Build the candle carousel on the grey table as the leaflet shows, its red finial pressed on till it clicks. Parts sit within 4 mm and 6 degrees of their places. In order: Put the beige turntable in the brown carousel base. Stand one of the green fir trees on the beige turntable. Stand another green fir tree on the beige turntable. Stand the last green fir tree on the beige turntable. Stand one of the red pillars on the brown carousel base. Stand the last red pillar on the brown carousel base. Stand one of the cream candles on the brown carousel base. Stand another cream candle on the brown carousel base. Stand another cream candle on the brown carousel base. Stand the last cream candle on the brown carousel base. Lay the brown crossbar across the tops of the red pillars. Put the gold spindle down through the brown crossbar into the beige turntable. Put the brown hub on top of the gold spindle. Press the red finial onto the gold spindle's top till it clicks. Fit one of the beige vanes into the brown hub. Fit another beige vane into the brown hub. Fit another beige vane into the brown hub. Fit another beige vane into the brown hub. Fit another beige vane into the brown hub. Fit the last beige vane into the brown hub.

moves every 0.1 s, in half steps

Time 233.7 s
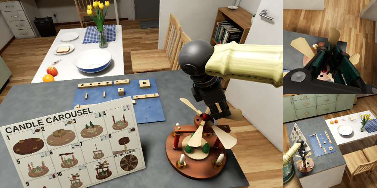C544 R561610346549587502501502400011e624536270

R500510500
R500510500
R498510499
R498510499
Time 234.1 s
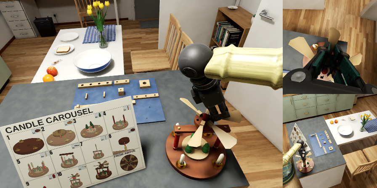C544 R561613346549587502501502400011e624537271

R498510499
R498508499
R500504500
R500502500499500502500
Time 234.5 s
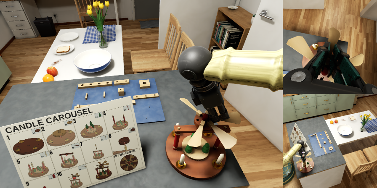C544 R561614346549587502501502400011e624537271

hold
hold
R498498499500500500509
hold
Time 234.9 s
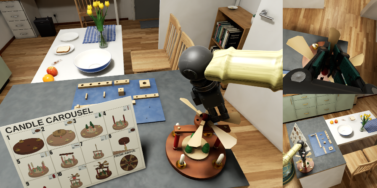C544 R561614346548588502501502400016e624537271

hold
hold
hold
hold
R498476499
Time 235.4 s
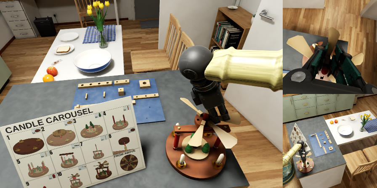C544 R561614346548588502501502400020e624537271

R493454502
R477446515501506498500
R456448532499514498500
R433466548498522499500
